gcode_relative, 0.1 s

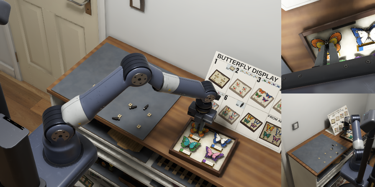R 495 -391 52, 1 0 -100, 5 -100 0, 10. Base. Camera -619 -777 1443, 59 37 -72, 55 -83 3

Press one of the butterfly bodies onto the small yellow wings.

G91 G1 X0.0 Y0.0 Z-1.0 A0.0 B0.0 C0.0 S0.0
